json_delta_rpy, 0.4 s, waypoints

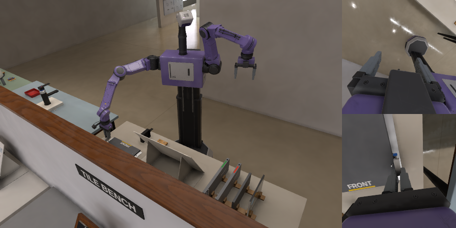R 587 -463 51, 5 -5 -100, -34 -94 3, 13. L 345 465 497, 0 0 -100, 0 -100 0, 94. Base. Camera 1746 459 1157, -78 -27 -56, -29 96 -6

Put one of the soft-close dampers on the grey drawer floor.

{"right": {"position": {"x": 0.0, "y": -1.6, "z": -24.9}, "rotation": {"roll": -0.4, "pitch": -0.3, "yaw": 0.0}, "grip": 0.00}, "left": {"position": {"x": 0.0, "y": -0.1, "z": 0.0}}, "base": {"forward": -0.1, "left": 0.0, "turn_left": 0.0}}
